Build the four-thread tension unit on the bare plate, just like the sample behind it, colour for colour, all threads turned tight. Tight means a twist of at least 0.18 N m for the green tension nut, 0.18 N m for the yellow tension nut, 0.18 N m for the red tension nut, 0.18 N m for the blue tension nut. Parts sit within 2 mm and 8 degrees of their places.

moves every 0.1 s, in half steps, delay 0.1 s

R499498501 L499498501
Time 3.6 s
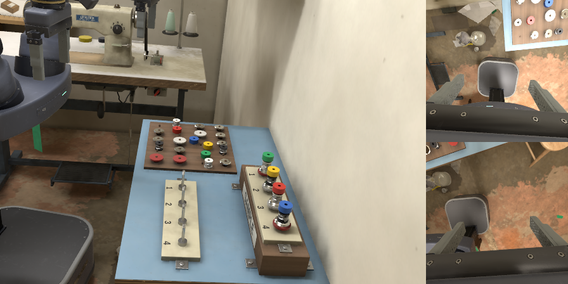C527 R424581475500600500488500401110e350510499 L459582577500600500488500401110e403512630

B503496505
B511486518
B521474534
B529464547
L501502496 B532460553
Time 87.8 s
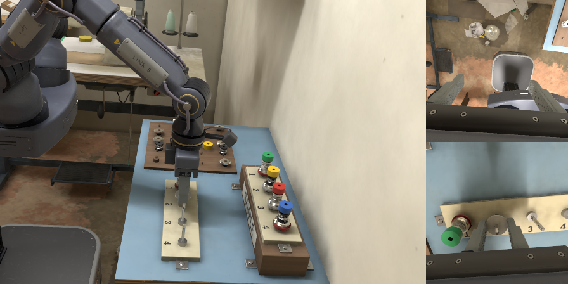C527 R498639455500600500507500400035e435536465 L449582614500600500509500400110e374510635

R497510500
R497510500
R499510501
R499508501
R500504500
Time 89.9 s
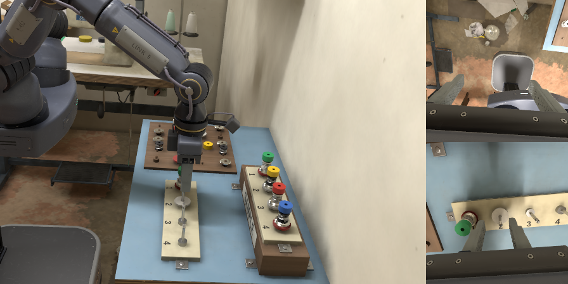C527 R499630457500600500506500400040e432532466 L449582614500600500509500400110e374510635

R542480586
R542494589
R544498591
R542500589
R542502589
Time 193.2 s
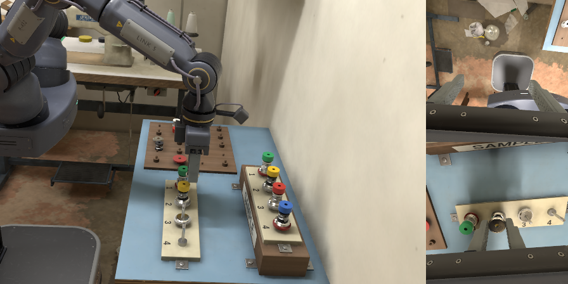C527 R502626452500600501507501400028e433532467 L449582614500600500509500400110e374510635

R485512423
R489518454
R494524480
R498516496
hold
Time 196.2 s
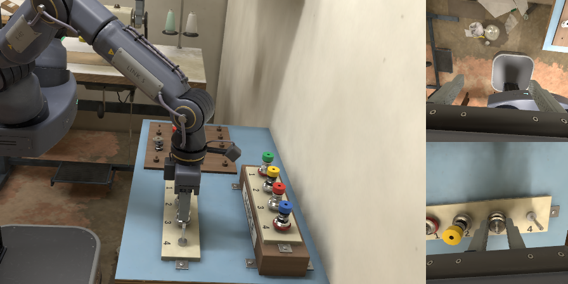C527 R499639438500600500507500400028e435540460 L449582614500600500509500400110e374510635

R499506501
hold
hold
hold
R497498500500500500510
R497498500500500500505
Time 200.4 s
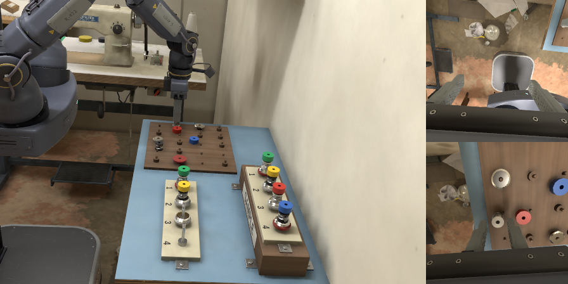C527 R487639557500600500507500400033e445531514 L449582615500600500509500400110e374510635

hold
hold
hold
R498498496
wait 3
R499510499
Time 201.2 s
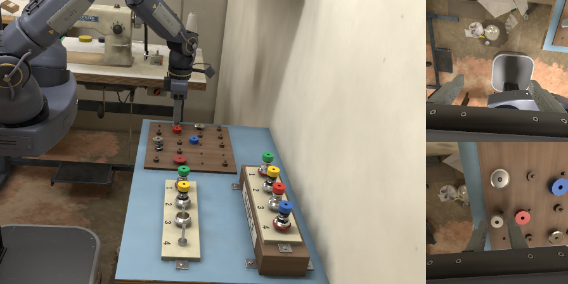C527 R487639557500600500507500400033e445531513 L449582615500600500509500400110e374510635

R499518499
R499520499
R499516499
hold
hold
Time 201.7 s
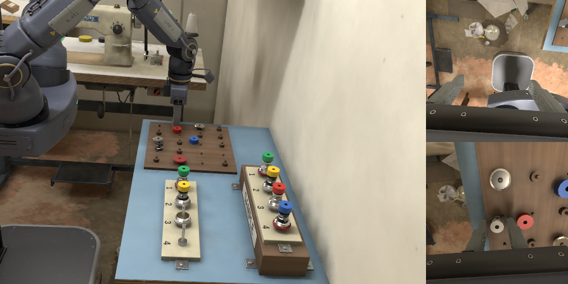C527 R487643557500600500507500400033e446532514 L449582615500600500509500400110e374510635

R499498499
hold
R499500499500500500482
hold
hold
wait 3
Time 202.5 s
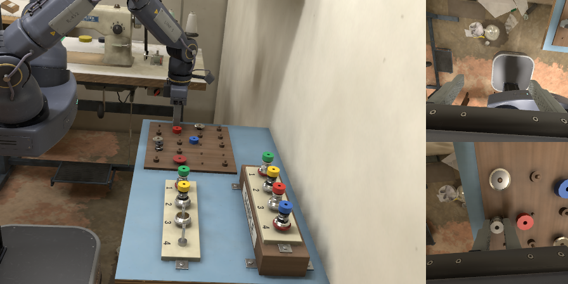C527 R487644557500600500507500400020e446533515 L449582615500600500509500400110e374510635

R499494499
R499474499500500500493
R499452499500500500504
R498430493
R499420480
R503432448
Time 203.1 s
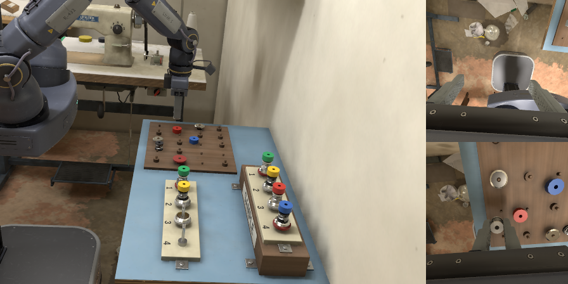C527 R487634556500600500507500400020e443529512 L449582615500600500509500400110e374510635

R507454416
R510476396
R509490391
R511498386
R509498385
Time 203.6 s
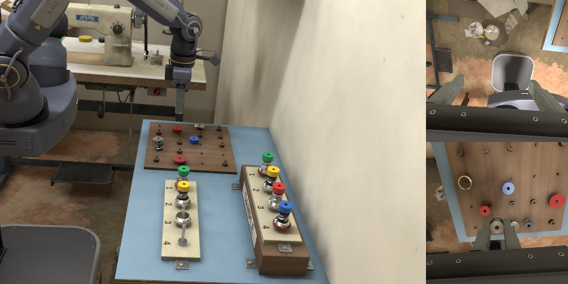C527 R489624535500600500507500400020e435522498 L449582614500600500509500400110e374510635

R508498389
R511498386
R509500388e486506451
R511500386
R511498389
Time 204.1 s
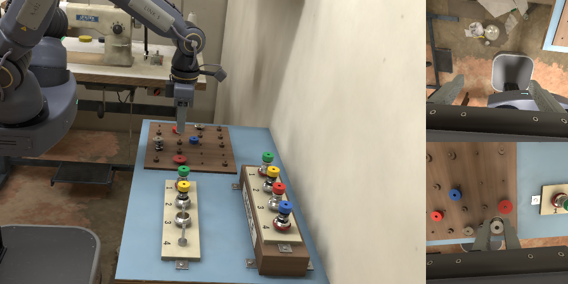C527 R492624505500600500507500400020e430522484 L449582614500600500509500400110e374510635

R509498388
R509498388
R509500388
R509500388
R509498388
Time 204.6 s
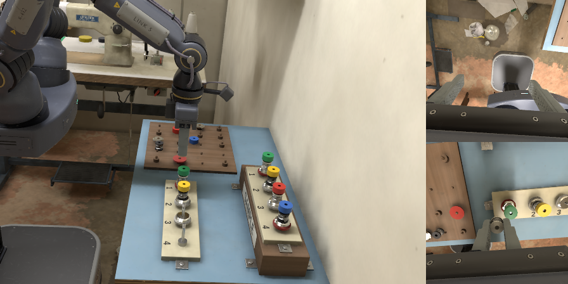C527 R495624475500600500507500400020e428525474 L449582614500600500509500400110e374510635

R509498391
R508500392
R508504404
R507508419
R504516449
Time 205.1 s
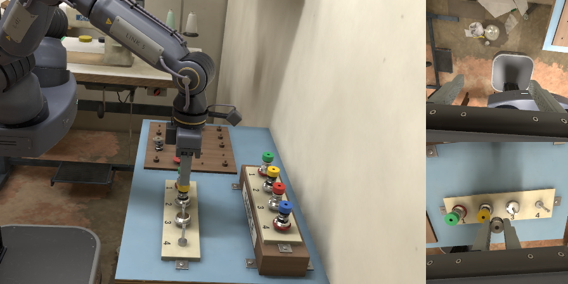C527 R498624445500600500507500400020e430532465 L449582614500600500509500400110e374510635

R501522476
R498514493
hold
R499498501
hold
hold
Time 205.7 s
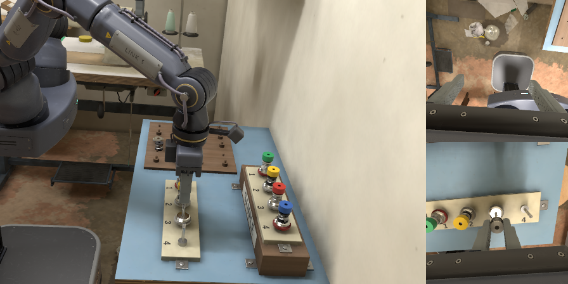C527 R499628438500600500507500400020e433536462 L449582614500600500509500400110e374510635

hold
R497496503
R499496504
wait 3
R497500500
R499506501
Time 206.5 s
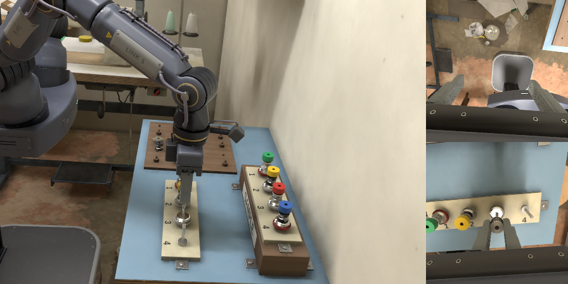C527 R499628438500600500507500400020e433536463 L449582614500600500509500400110e374510635

R499510501
R499510501
R497508500
R497510500
R497510500
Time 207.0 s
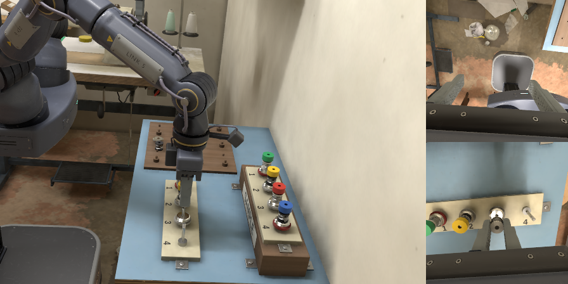C527 R499631438500600500507500400020e433537462 L449582614500600500509500400110e374510635

R497510503
R497510503
R499510501
R500508500
R499508499
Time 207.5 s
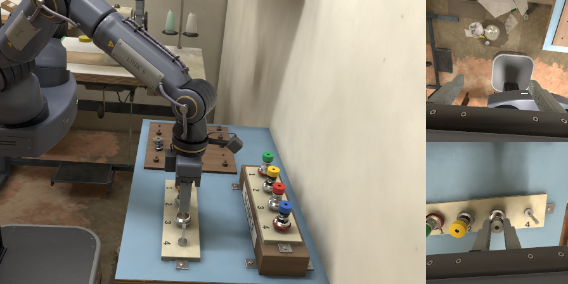C527 R499634439500600500507500400019e434538462 L449582614500600500509500400110e374510635

R497510500
R496510502
R499510501
R499508501
R499504501
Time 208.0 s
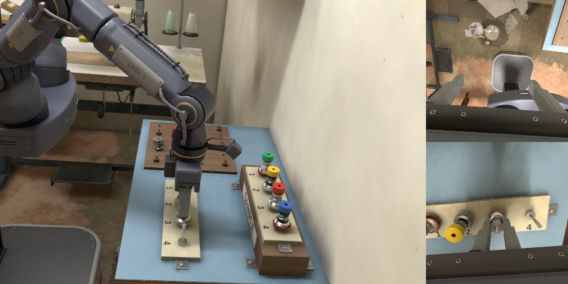C527 R499637438500600500507500400019e435539461 L449582614500600500509500400110e374510635

hold
hold
R499498501500500500517
hold
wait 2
R497496500
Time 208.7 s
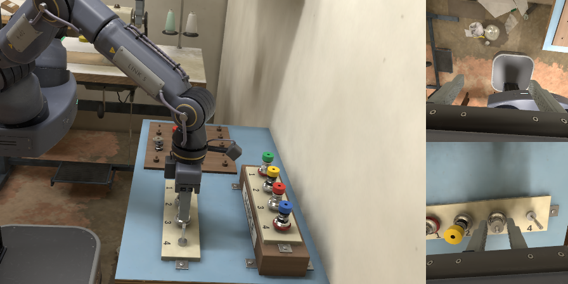C527 R499638439500600500507500400036e436539461 L449582614500600500509500400110e374510635

R499478501
R496458507
R494446536
R491450568
R490468595
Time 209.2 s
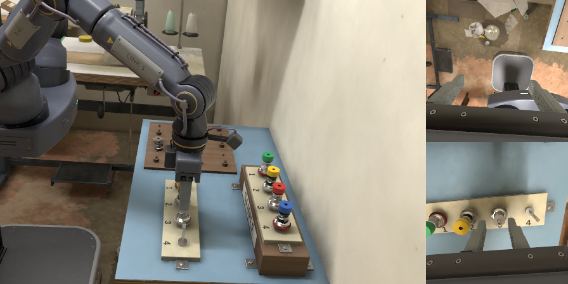C527 R499631441500600500507500400036e433535463 L449582614500600500509500400110e374510635

R488488606
R488496609
R486498611
R485498609e497484527
R486498614
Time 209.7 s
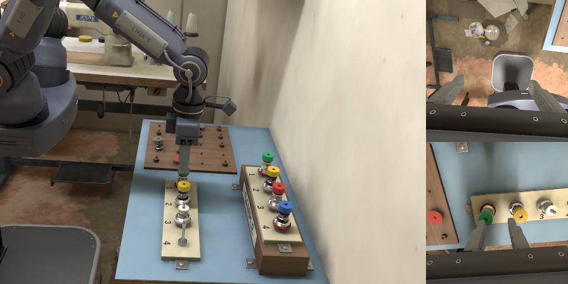C527 R497627466500600499507499400036e430527473 L449582614500600500509500400110e374510635

R486498611
R488498612
R486500614
R488500609
R486498611
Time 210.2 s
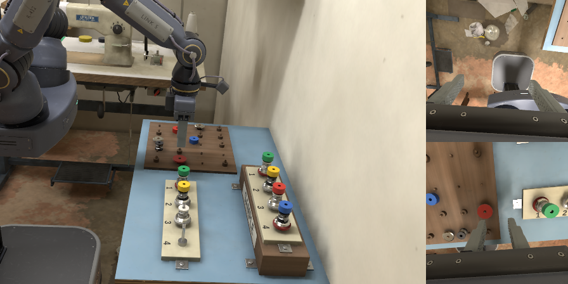C527 R493627499500600499507499400036e431523482 L449582614500600500509500400110e374510635

R488498609
R486500608
R486502608
R487508601
R490516592
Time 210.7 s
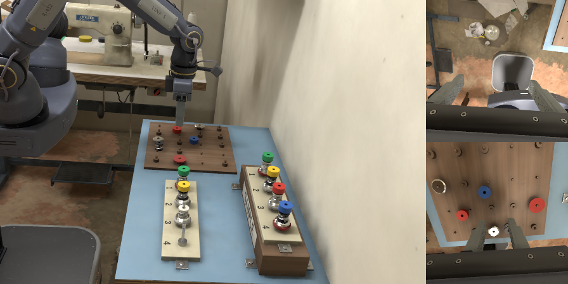C527 R490627525500600499507499400036e435523495 L449582614500600500509500400110e374510635

R492532575
R493546551501500499500
R495546526
R496536510
R497518500
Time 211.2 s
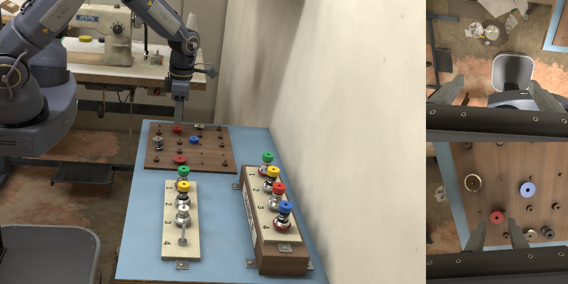C527 R488637546500600500507500400036e442528507 L449582615500600500509500400110e374510635

R499508499
R499500499
hold
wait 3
R498500496
hold
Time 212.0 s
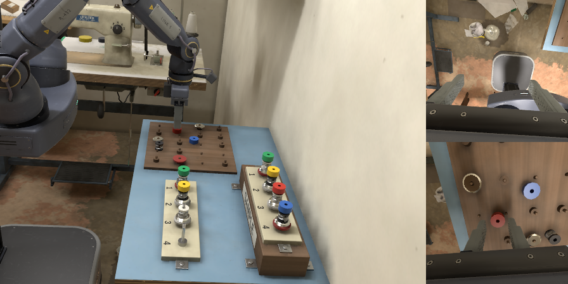C527 R488639546500600500507500400036e443529507 L449582615500600500509500400110e374510635

hold
hold
R500508500
R500518500
R499520499
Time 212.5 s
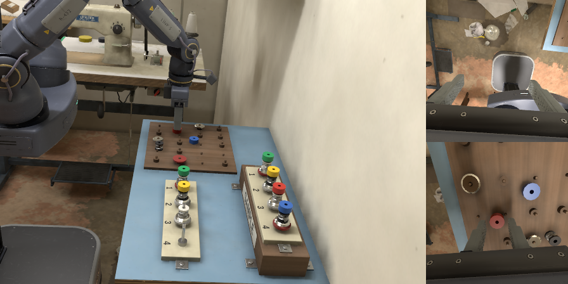C527 R488640546500600500507500400036e444529507 L449582615500600500509500400110e374510635

R499516499
R499510499
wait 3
R497498500500500500483
hold
R499498499
hold
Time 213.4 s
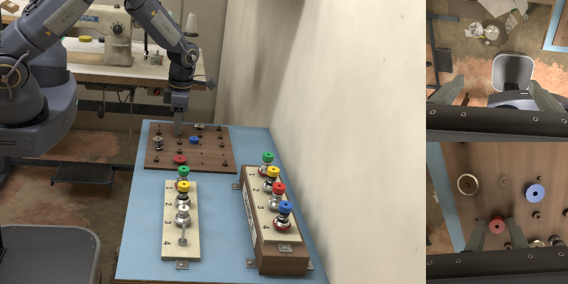C527 R488644546500600500507500400036e445531508 L449582615500600500509500400110e374510635

hold
hold
R497486500
R497464500
R498440496500500500490
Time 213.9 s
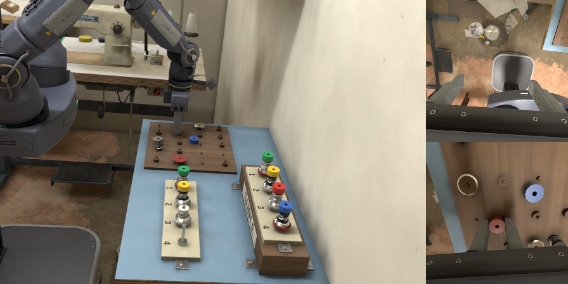C527 R488643545500600500507500400025e445531508 L449582615500600500509500400110e374510635

R500422486
R502424463
R505442431
R509466406
R510484394e480494440
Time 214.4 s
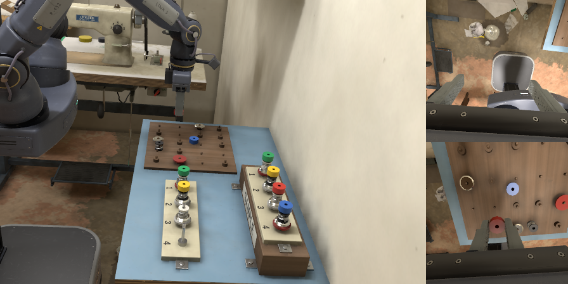C527 R489626538500600500507500400025e436523500 L449582615500600500509500400110e374510635

R509494388
R509498388
R511500386
R509500385
R509498385
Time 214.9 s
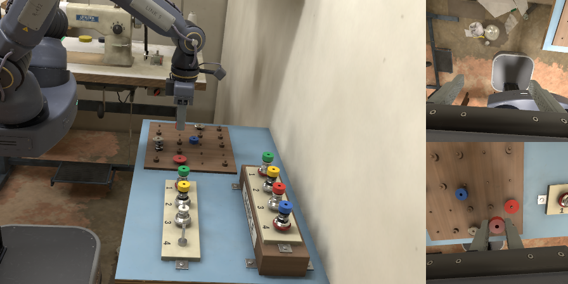C527 R492624511500600500507500400025e431522485 L449582614500600500509500400110e374510635

R509498388
R511498386
R509500388
R511500386
R509500388
